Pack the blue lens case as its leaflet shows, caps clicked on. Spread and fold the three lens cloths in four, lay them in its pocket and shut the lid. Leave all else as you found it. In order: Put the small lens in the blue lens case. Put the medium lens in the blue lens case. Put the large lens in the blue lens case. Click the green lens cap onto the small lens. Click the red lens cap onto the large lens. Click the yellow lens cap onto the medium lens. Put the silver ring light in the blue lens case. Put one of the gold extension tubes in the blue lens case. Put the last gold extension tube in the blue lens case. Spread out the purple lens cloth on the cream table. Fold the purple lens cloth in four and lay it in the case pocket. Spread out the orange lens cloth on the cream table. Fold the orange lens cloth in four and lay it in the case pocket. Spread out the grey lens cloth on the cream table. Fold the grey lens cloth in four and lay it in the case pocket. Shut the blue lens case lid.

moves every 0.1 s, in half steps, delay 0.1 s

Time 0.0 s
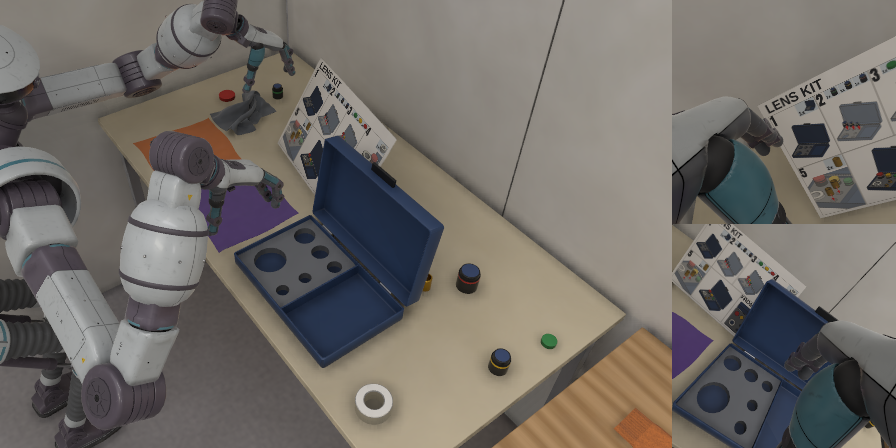C545 R457733487501600501576499564119t521487652i530630654m506630655e409764401 L459743627500600500423500436119t521513652i530370654m506370654e360761655

hold
R509500496500502500500
R523500487500504500500
R538502475500508500500
R554502468500512500500
R568502460500516500500
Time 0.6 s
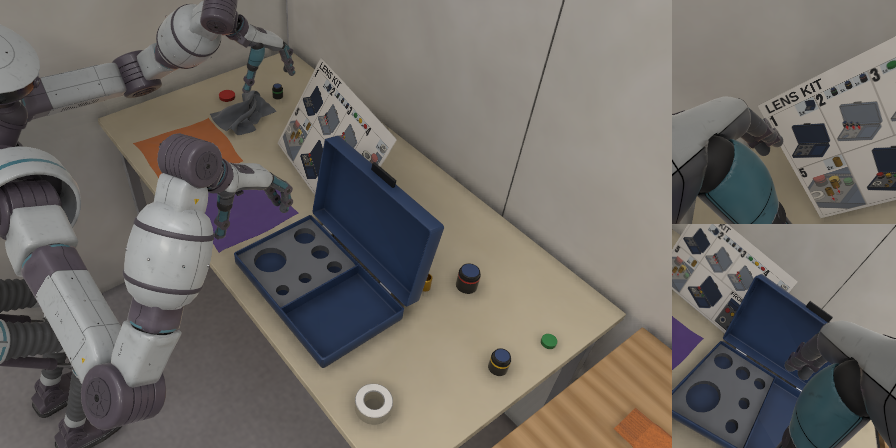C545 R463733483500600501579499561119t521487652i530630654m506630655e409764401 L459743627500600500423500436119t521513652i530370654m506370654e360761655

R577502455500516500500
R581504453498518499500
R581502453498518499500
R581502453499518497500
R581502451499518497500
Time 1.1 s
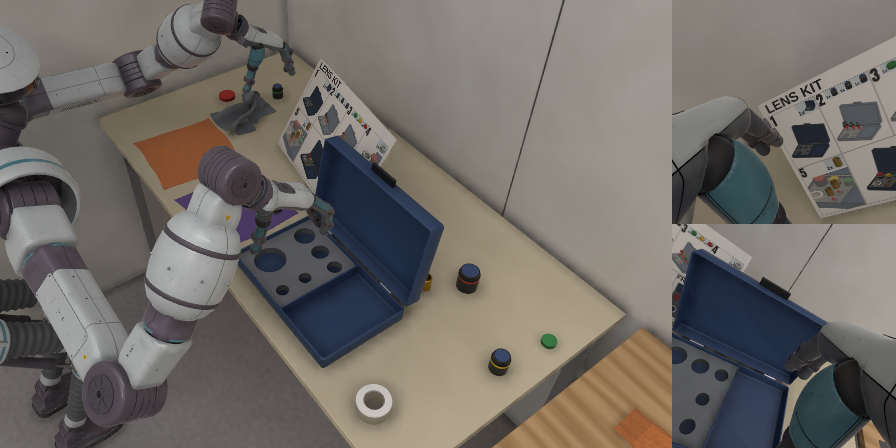C545 R484734471499600501588501548119t521487652i530630654m506630655e410762401 L459743627500600500423500436119t521513652i530370654m506370654e360761655

R581502451499518497500
R581502451499518497500
R581502451499518497500e508476502
R581502451499518497500e510470503
R582502454497518496500
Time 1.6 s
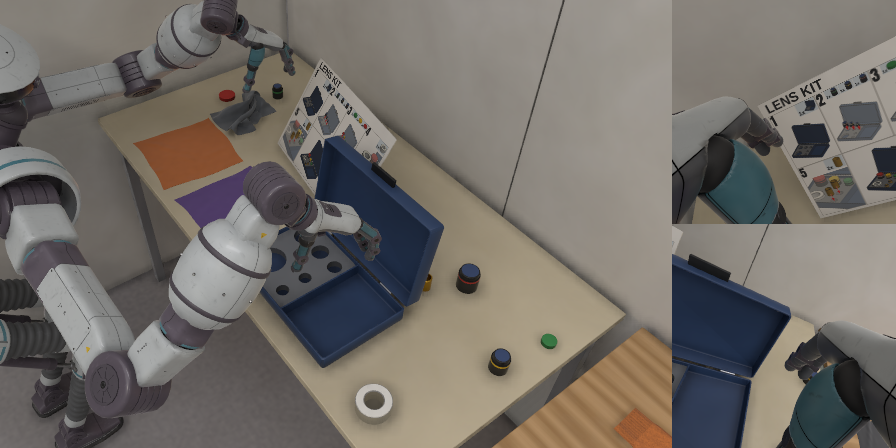C545 R504734459499600501594501534119t521487652i530630654m506630655e412757402 L459743627500600500423500436119t521513652i530370654m506370654e360761655

R583502452497518496500
R583502452499518497500
R581502451499518497500
R574500456499518497500
R563500464499514497500
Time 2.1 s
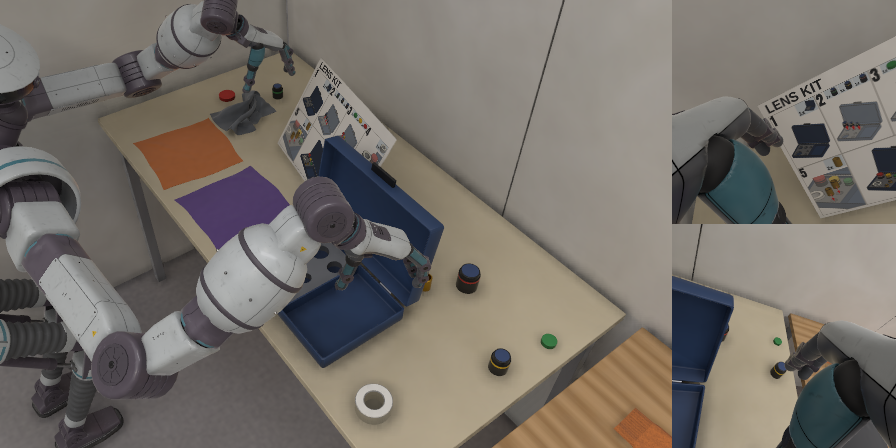C545 R526735445499600501598501518119t521486652i530630654m506630655e417748404 L459743627500600500423500436119t521513652i530370654m506370654e360761655

R549500472497510496500
R537500479497508496500
R523500487499506497500
hold
hold
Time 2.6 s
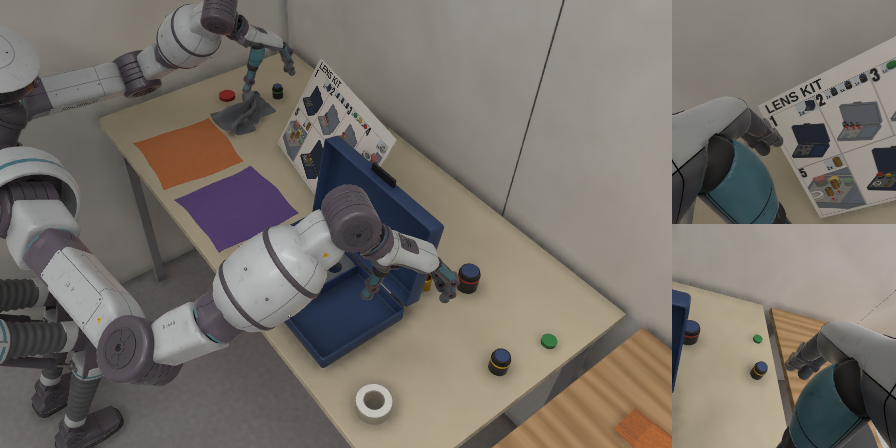C545 R538735438499600500600501509119t521486652i530630654m506630655e420741407 L459743627500600500423500436119t521513652i530370654m506370654e360761655

L499500502
R500500500 L492502514500502500500t500497501i500503501m500504500e484492521
L485506531500504500500t500493501i500507501m500507500e466482541
L476508553500504500500t500490501i500510501m500510500e444474561
L468508567498506499500t500489500i500510500m500511500e429468571
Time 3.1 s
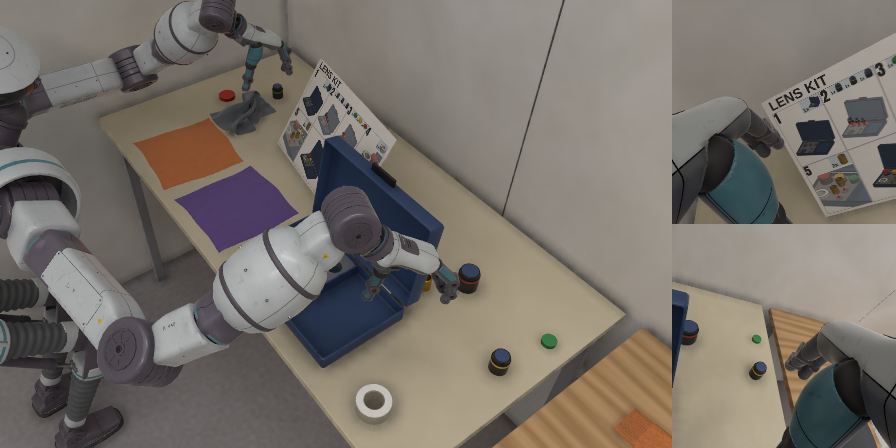C545 R539736438500600500600500509119t521486652i530630654m506630655e420741407 L457744631500600500422500437112t522508653i530376655m506375654e357759659

L460512576498508499500t500490500i500510500m500511500e413460580
L457512583498510499500t500490500i500510500m500511500e410468574
L456514588498510499500t500490500i500510500m500511500e418494558
L456516588497510501500t500494500i500503500m500505500e428512545
R496496507 L498500504500500500500t500495500i500504500m500505500
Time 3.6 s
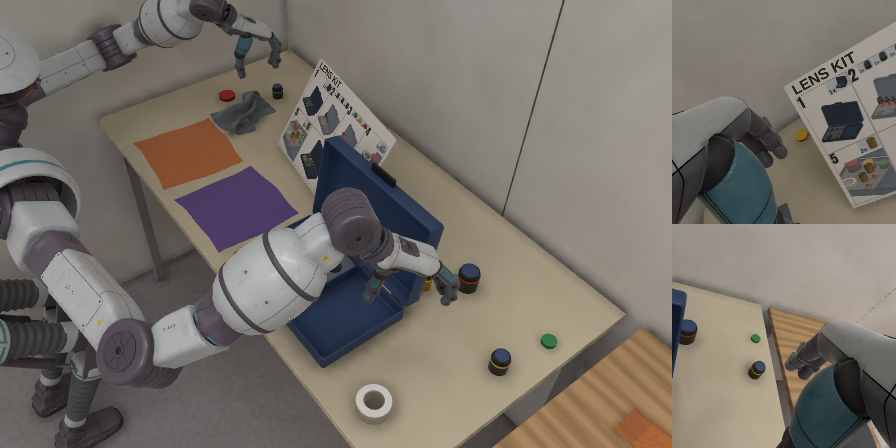C545 R539736437500600500600500508119t521486652i530630654m506630655e420741407 L450746645500600500418500442079t522492653i530393655m506393654e339752675

R498494508 Lt500499500i500501500m500501500
Lt500498500i500502500m500501500
R499498502 Lt500497500i500502500m500501500
hold
L498500504t500497500i500502500m500502500
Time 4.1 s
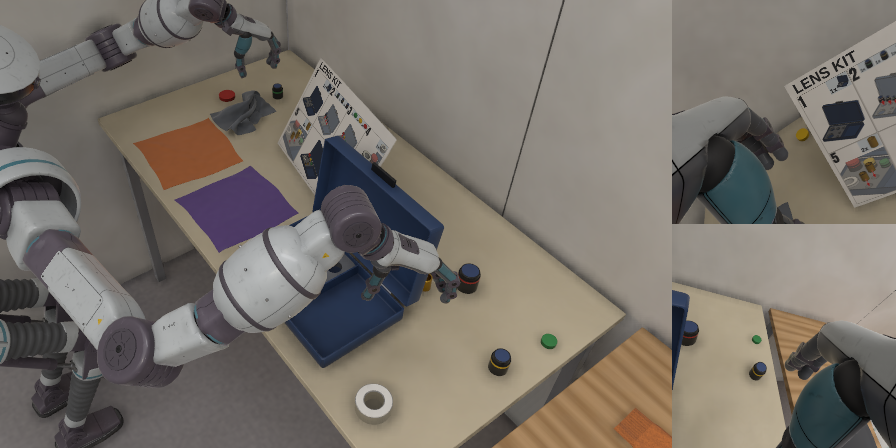C545 R538735438500600500600500509119t521486652i530630654m506630655e420741407 L450747646500600501418500442073t522488653i530395655m506395654e339752675

Li500502500e508516493
Lt500498500i500502500e513524489
Lt500498500i500502500e513522489
hold
hold
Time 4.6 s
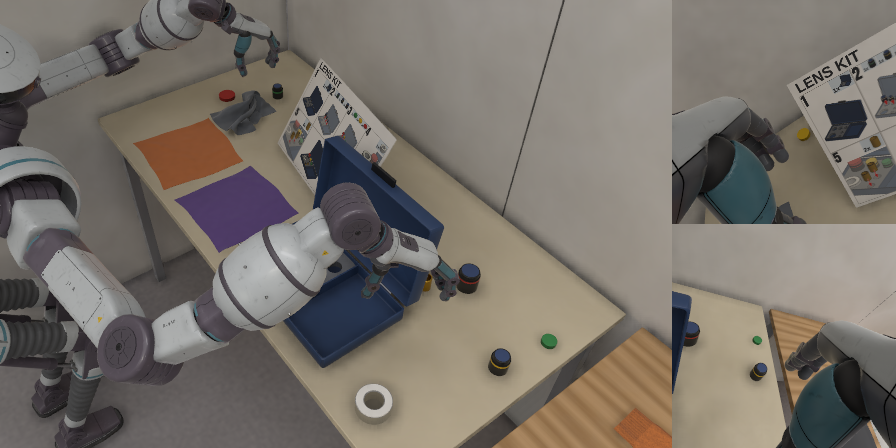C545 R538735439500600500600500509119t521486652i530630654m506630655e421741407 L449747647500600500418500442068t522485653i530398655m506397655e341755674

hold
L500500500
Lt500503500i500498500m500499500
R503500499500506500500 L500500500
R503500499500512500500
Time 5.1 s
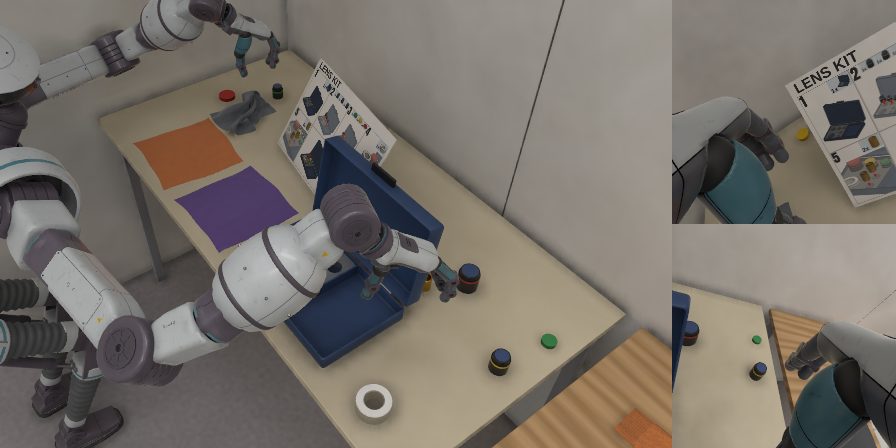C545 R538735438500600500600500508119t521486652i530630654m506630655e420741407 L449747646500600500418500442069t522486653i530397655m506396655e341756673

R501500498500518500500 Lt500502500
R502502496500524500500
R503502495500528500500
R505500496498530499500
R505500496498532499500
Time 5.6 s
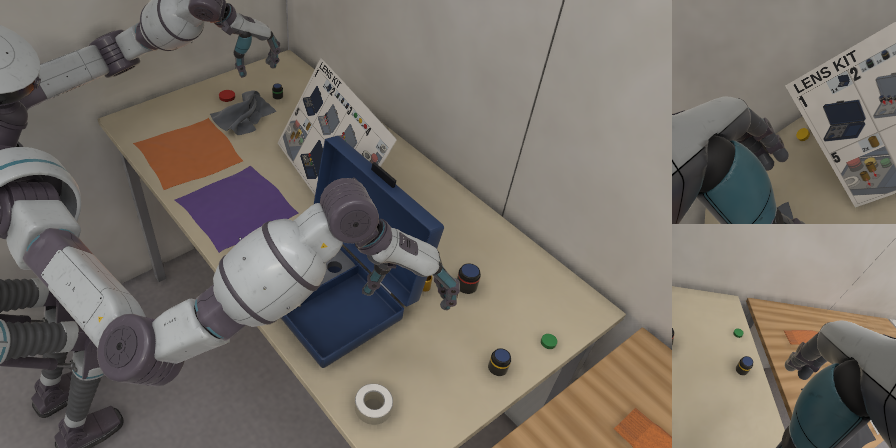C545 R539735437500600501599500487119t521486652i530630654m506630655e421741408 L449746646500600500418500442072t522488653i530396655m506396654e341756673

R504500497500532500500
R504500497500530500500
R505500496497530501500
R505500496497530501500
R503500495500532500500
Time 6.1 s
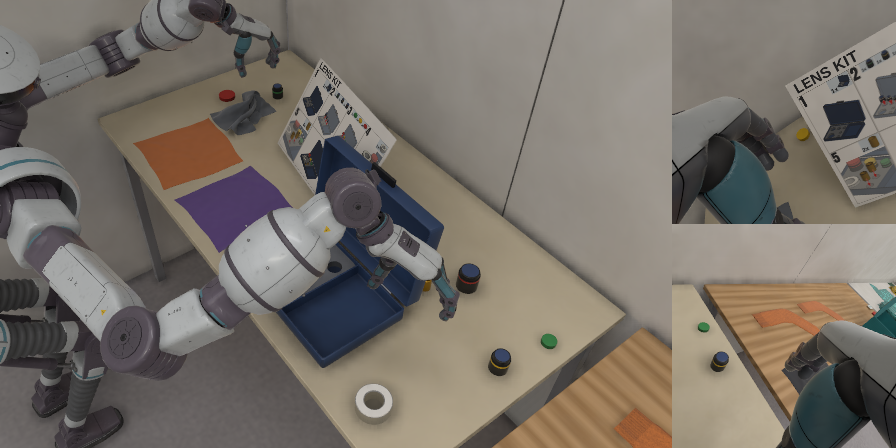C545 R540735436500600500592500462119t521486652i530630654m506630655e422737409 L449746646500600500418500442072t522488653i530396655m506396654e341756673

R503498495500532500500
R504500497498530499500
R504500497498530499500
R504500497500530500500
R505500496499526502500
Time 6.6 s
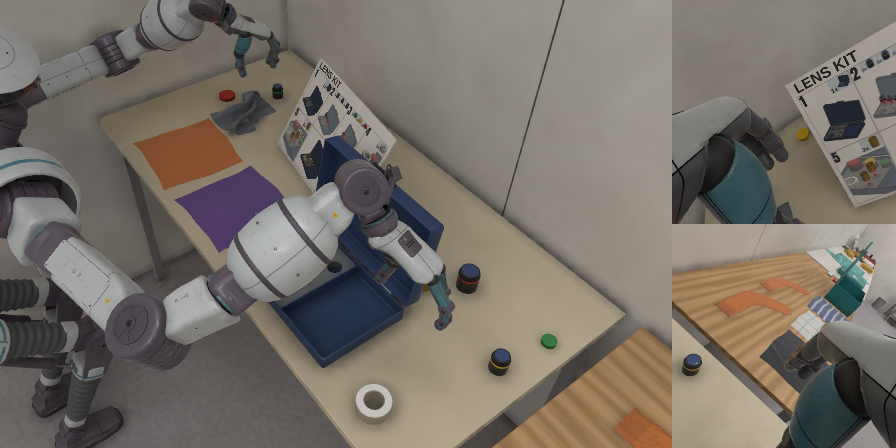C545 R541735435501600501576500434119t521486652i530630654m506630655e425733412 L449746646500600500418500442072t522488653i530396655m506396654e341756673

R502502496499520502500
R501500498498514499500
R501498498498510499500
hold
hold
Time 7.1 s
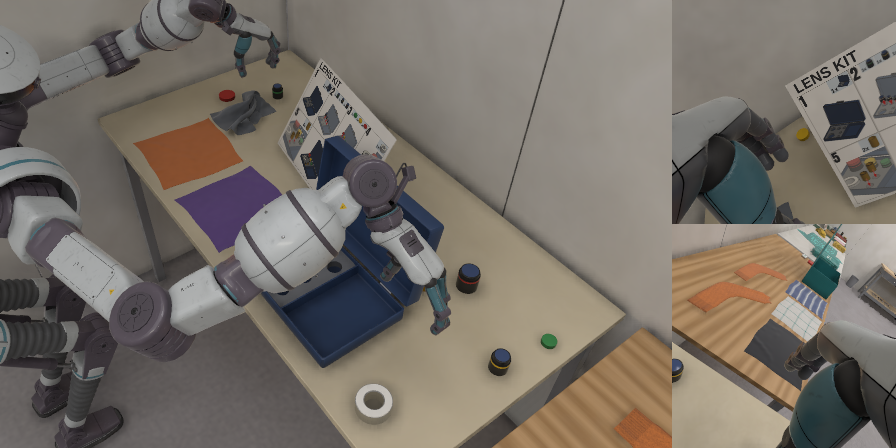C545 R542735435501600500565499424119t521486652i530630654m506630655e427729415 L449746646500600500418500442072t522488653i530396655m506396654e341756673

hold
L499500502
hold
L496500503 B500498500
L496500503 B501497500
L496500503 B501496500
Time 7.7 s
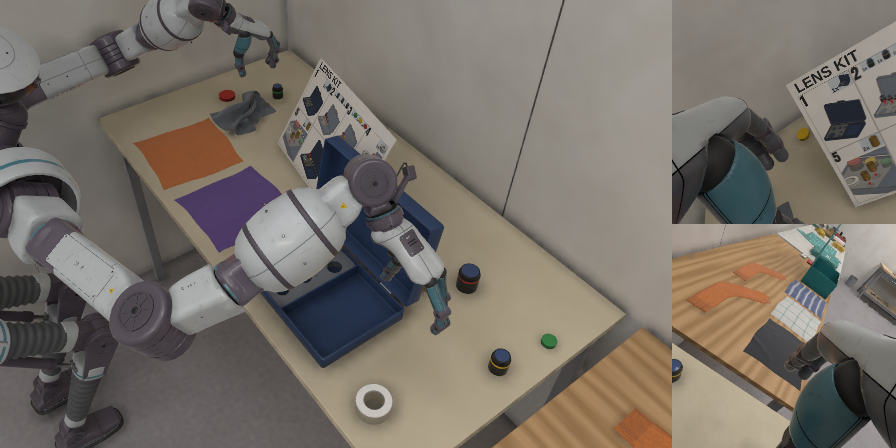C545 R542735434501600500565499424119t521486652i530630654m506630655e427729414 L449746646500600500418500442072t522488653i530396655m506396654e341756673

L495500504 B501496500
L492500507 B500495500
L491500509 B500495500
L491500509 B501494500
L490500510 B502493500
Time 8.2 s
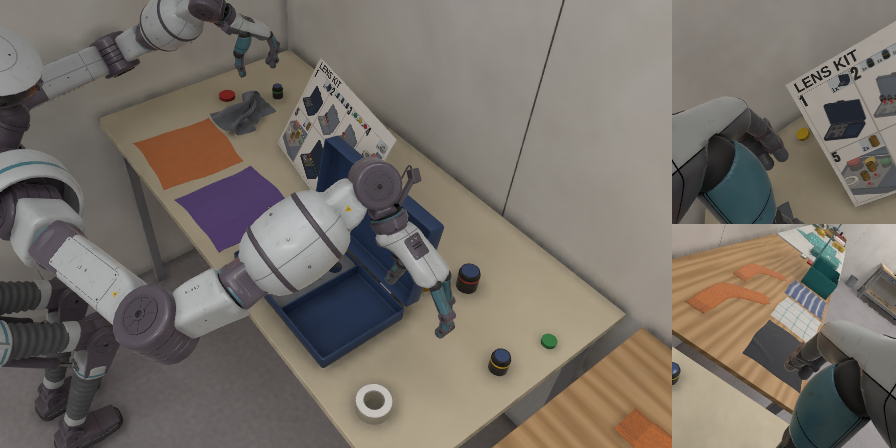C545 R544735433500600500565499424119t521486652i530630654m506630655e429729413 L449747646500600500418500442072t522488653i530396655m506396654e341756673

L489500512 B501492500
L487502511 B501492500
L485500510 B501491500
L483498514 B502490500
L485500515 B502489500
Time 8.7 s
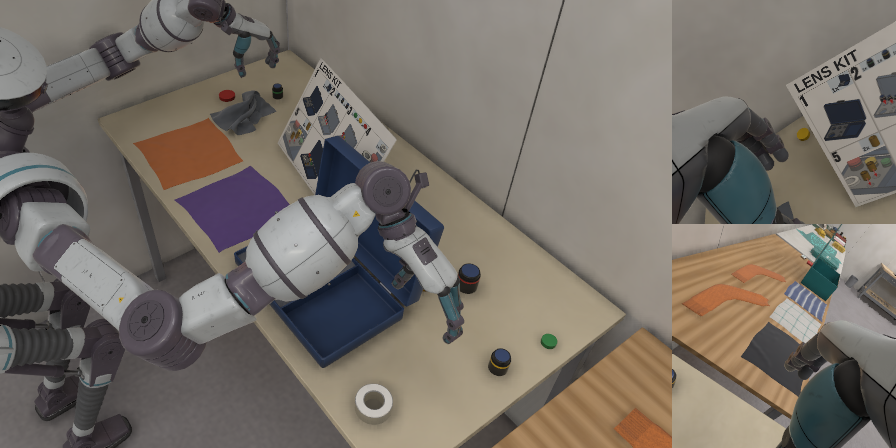C545 R547735430500600500565499424119t521486652i530630654m506630655e432729410 L449746646500600500418501442072t522488653i530396655m506396654e341757672

L484502516 B502489500
L482502515 B502488500
L480498516 B502488500
L480498516 B502487500
L481500519 B502487500
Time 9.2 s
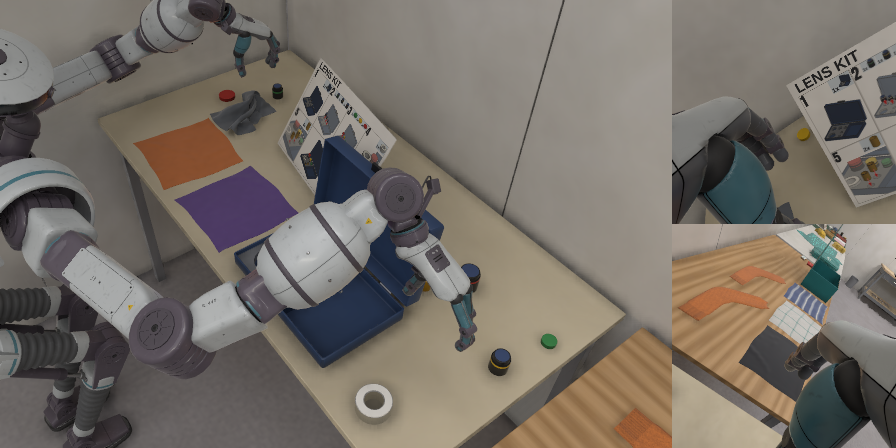C545 R552735425500600500565499424119t521486652i530630654m506630655e437729406 L449746647500600501418501442072t522488653i530396655m506396654e341758671

L481502519 B502486500
L478500520 B502486500
L475498521e474500513 B502485500
L475498521e472498514 B502485500
L477500522 B502485500
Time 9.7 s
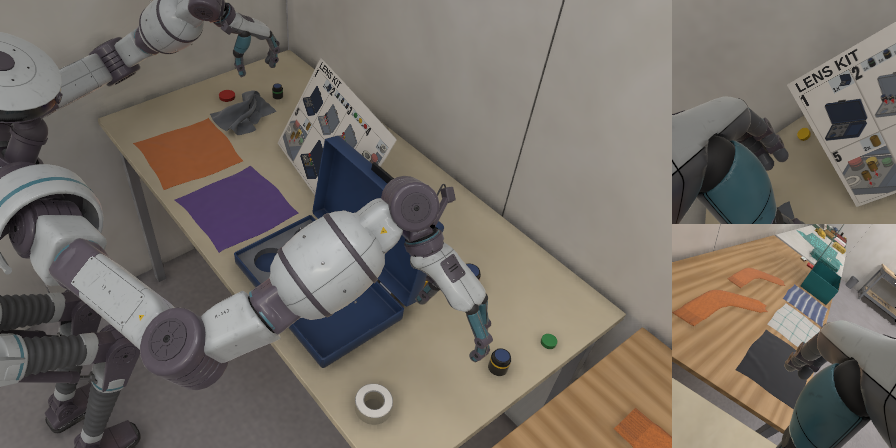C545 R558735420500600500565499424119t521486652i530630654m506630655e443729401 L449746647500600500418501442072t522488653i530396655m506396654e341759669

L477502522 B502484500
L475502521 B503483500
L474500522 B503483500
L476500523 B503484500
R500500500 L473500524 B502484500
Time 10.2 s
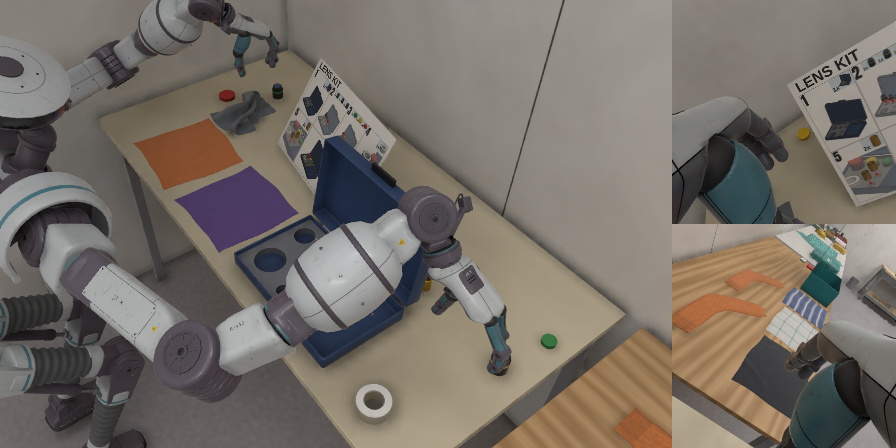C545 R565735414500600500565500424119t521486652i530630654m506630655e449729395 L449747647500600500418500442072t522488653i530396655m506396654e341760666

L472498526 B502483500
L471498523 B503482500
L474500522 B503482500
L476502523 B503483500
L473502524 B502483500
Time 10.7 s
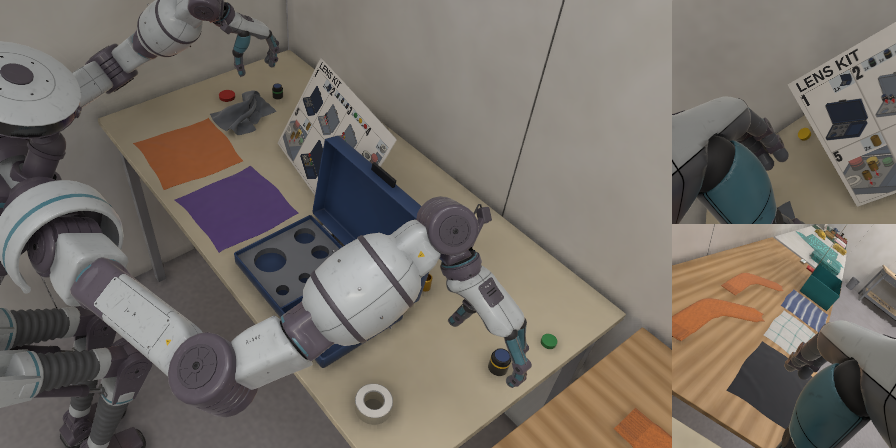C545 R572735408500600500565500424119t521486652i530630654m506630655e456729389 L449746647500600500418501442072t522488653i530396655m506396654e340762663

L470500525 B502483500
L471498523 B503483500
L474498522e469496511 B503482500
L476502523 B503482500
L473500524 B503483500
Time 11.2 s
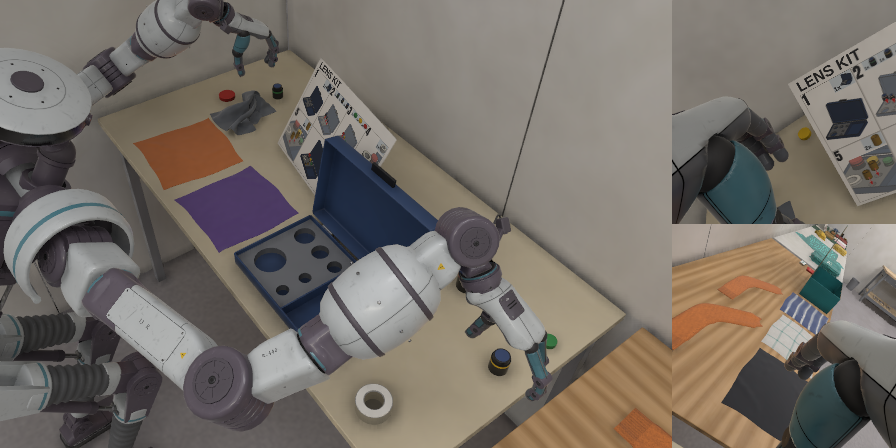C545 R579735402500600500565499424119t521486652i530630654m506630655e463729383 L449747647500600500418500442072t522488653i530396655m506396654e339762659

L473498524 B503484500
L473500524 B502484500
L474502522 B502483500
L475500521 B502483500
L477500522 B502484500
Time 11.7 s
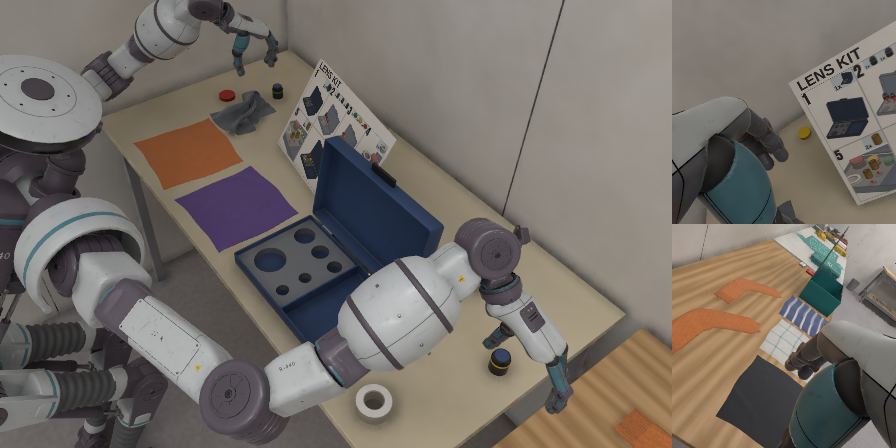C545 R586735396501600500565499424119t521486652i530630654m506630655e470729377 L448747647500600500418500442072t522488653i530396655m506396654e339763655

L477500522 B503485500
L477500522 B503485500
L477500522 B502486500
L479500518 B502486500
L477498517 B502486500
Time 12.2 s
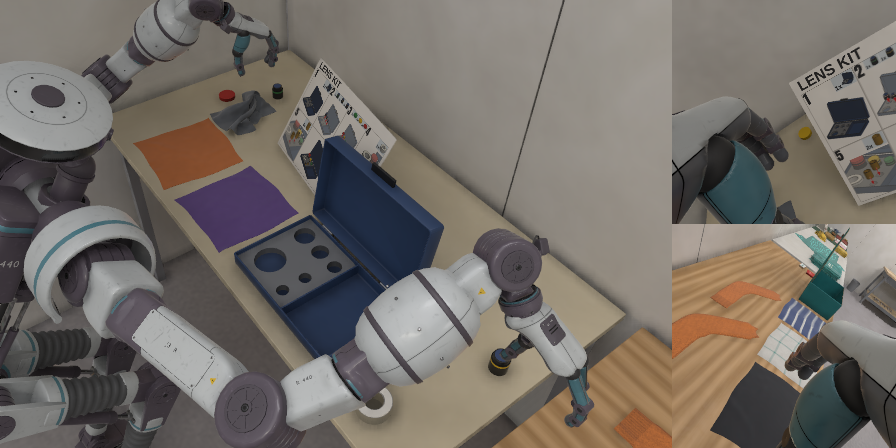C545 R592735391500600500565500424119t521486652i530630654m506630655e477729371 L448747648500600500418500442072t522488653i530396655m506396654e338763650

L479500518 B502487500
L481502517 B502488500
L481502517 B502488500
L481500517 B502488500
L483498514e478494502 B502489500
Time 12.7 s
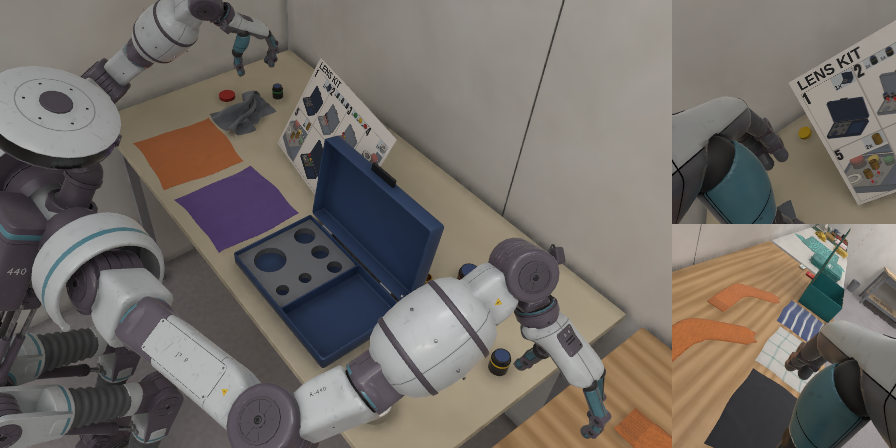C545 R597735386500600500565499424119t521486652i530630654m506630655e482729367 L448747648500600500418500442072t522488653i530396655m506396654e338764646

L484498512 B501490500
L485500515 B501490500
L485502515 B501491500
L487500511 B501492500
L488502509 B501493500
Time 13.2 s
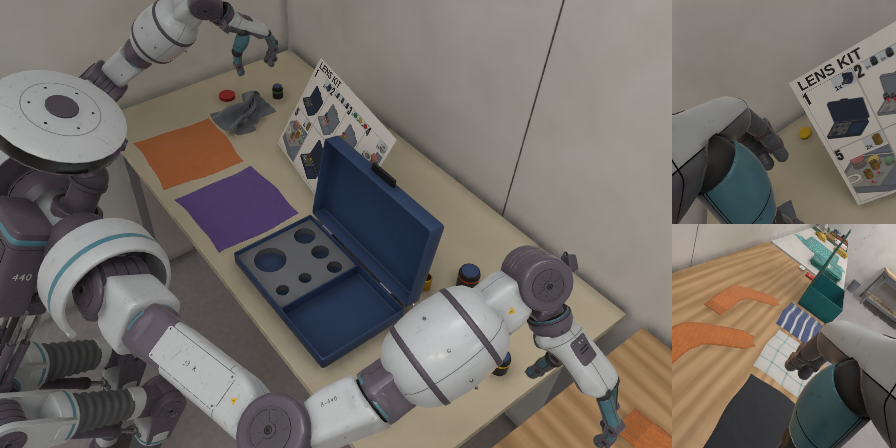C545 R601735382500600500565500424119t521486652i530630654m506630655e486729363 L448746648500600500418500442072t522488653i530396655m506396654e337763643

L488500509 B501493500
L491500509 B501494500
L493500508 B501495500
L494500506 B501496500
L493500505 B501496500
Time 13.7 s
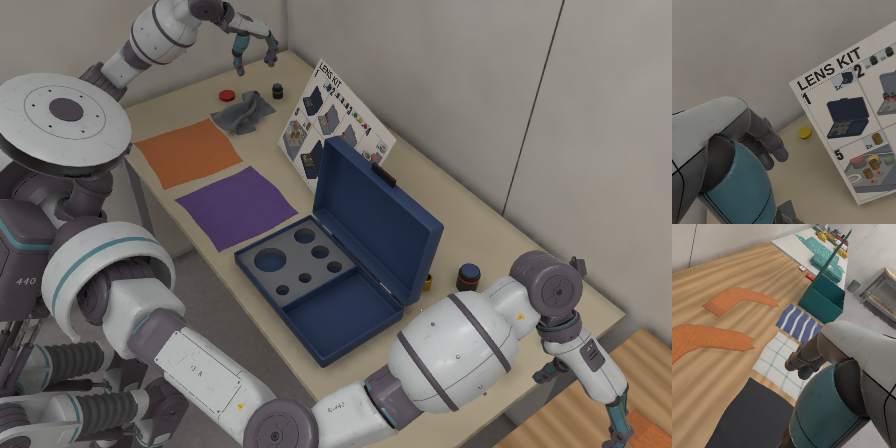C545 R604735380500600500565500424119t521486652i530630654m506630655e489729360 L448747648500600500418500442072t522488653i530396655m506396654e337763641

L494500503 B501497500
L496500503 B500498500
hold
B500499500
hold
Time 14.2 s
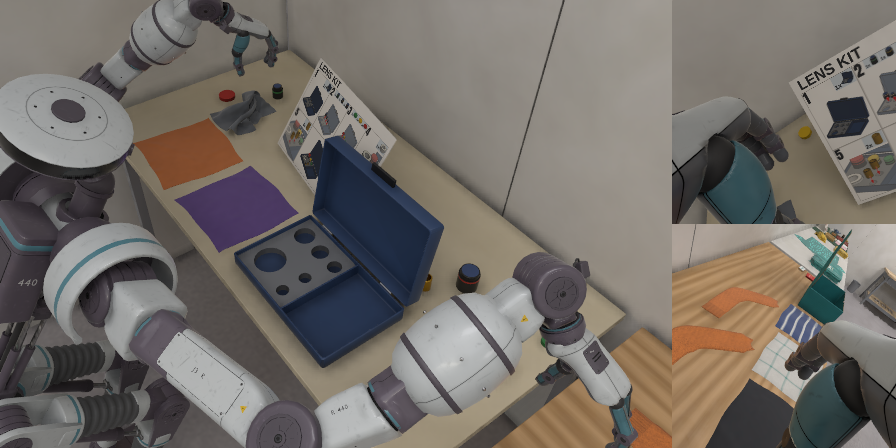C545 R605735379500600500565500424119t521486652i530630654m506630655e490729359 L448747648500600500418500442072t522488653i530396655m506396654e337763640

hold
hold
hold
hold
R500502500 L500502500
Re498496499 Le496496498
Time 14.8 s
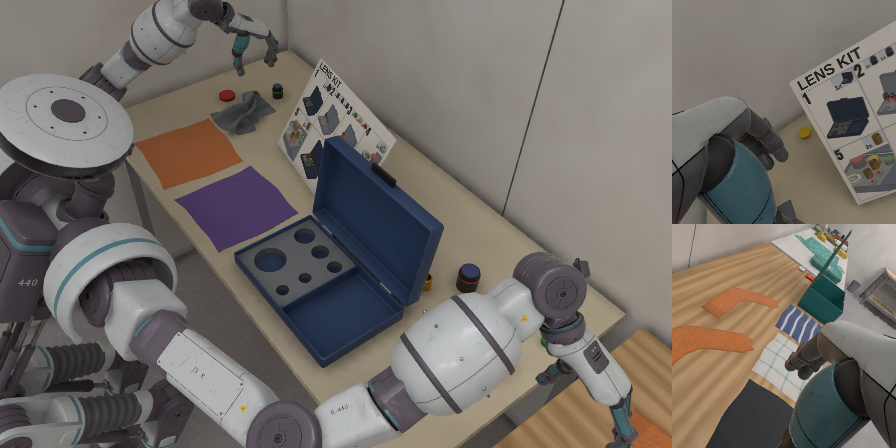C545 R605735379500600500565499424119t521486652i530630654m506630655e490729359 L448747648500600500418500442072t522488653i530396655m506396654e337763640

Re497490496 Le493492496
Re496486495 L500500500e491490495
Re494486494 Le489488496
R500502500e495484493 Le485486494
Re493480492 L500502500e483482493
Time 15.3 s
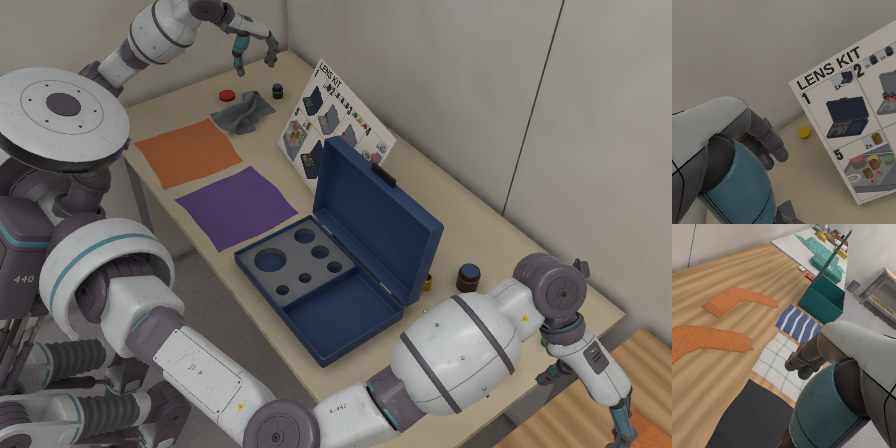C545 R605736379500600500565499424119t521486652i530630654m506630655e489726358 L448747648500600500418500442072t522488653i530396655m506396654e335761639

Re493476492 Le481480492
Re491474491 Le483480493
Re493474492 Le483478493
Re493476492 Le483480493
Re493476492 Le484480491
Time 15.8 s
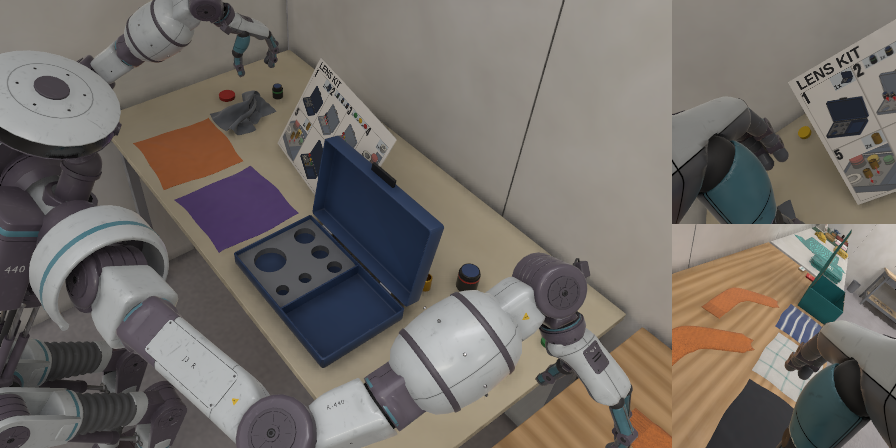C545 R605735379500600500565499424119t521486652i530630654m506630655e487720356 L448747648500600500418500442072t522488653i530396655m506396654e331756637

Re493472492 Le484476491
Re493468492 Le481472492
Re493470492 Le481474492
Re492470493 Le484476491
Re492468493 L500500500e484474491
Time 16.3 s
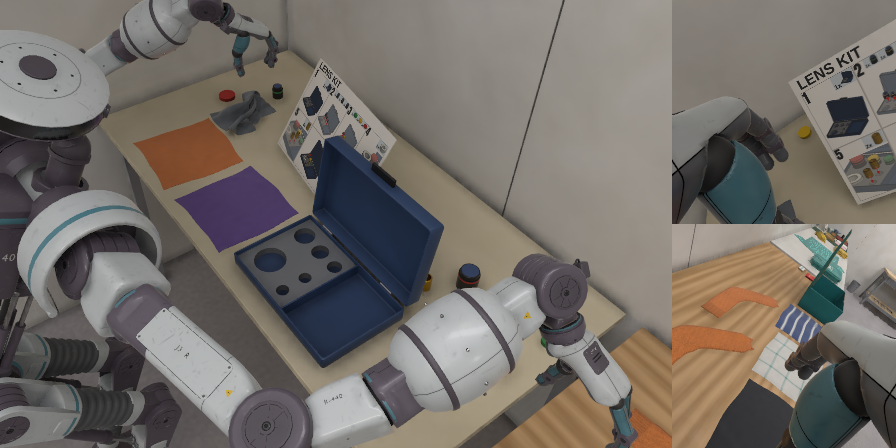C545 R605736379500600500565499424119t521486652i530630654m506630655e485712354 L448747648500600500418500442072t522488653i530396655m506396654e326749635

Re494472494 Le486476492
R500500500e496478495 Le489480494
Re497484496 L498498499e491486495
R500496500 Le495488497
hold
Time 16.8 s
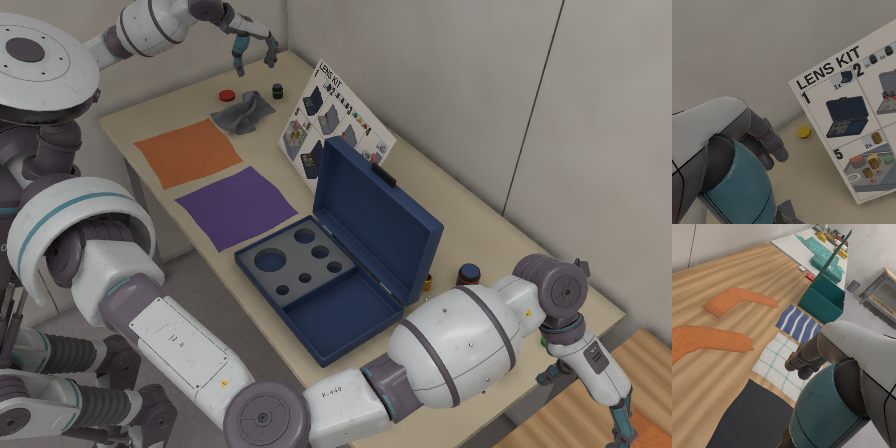C545 R605736379500600500565499424119t521486652i530630654m506630655e484705353 L448747648500600500418500442072t522488653i530396655m506396654e323744633

hold
hold
hold
hold
L501502514
L503508531
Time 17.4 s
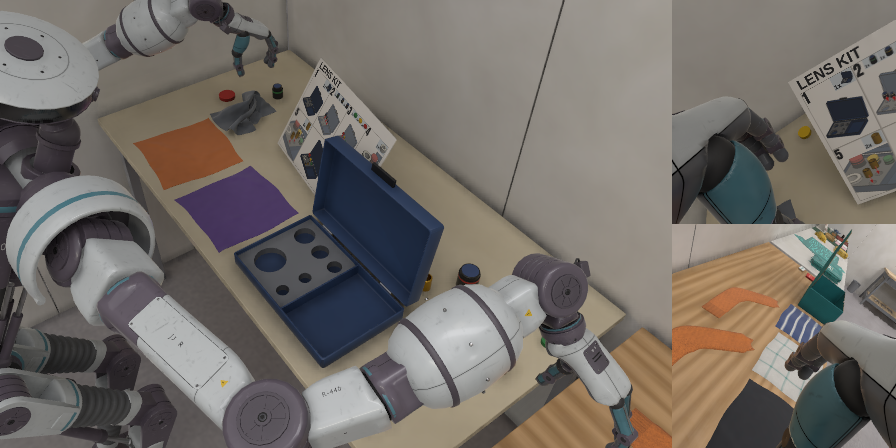C545 R605735379500600500565499424119t521486652i530630654m506630655e484704353 L448747648500600500418500442072t522488653i530396655m506396654e323743633

L504516550500498500500
L505522562
L505526574500498500500
L506526581
L508528582501498498500
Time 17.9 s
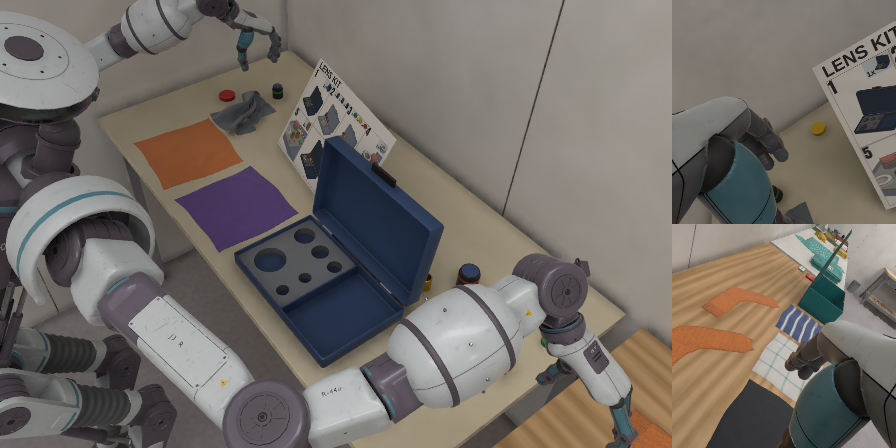C545 R605735379500600500565499424119t521486652i530630654m506630655e483704353 L450752664500600500419499441072t522488653i530396655m506396654e324744633

L506532581503496499500
L506540576e513502498
L506546572503496499500e513504498
L506554565501496498500e514510496
L506564560501496498500e515518494
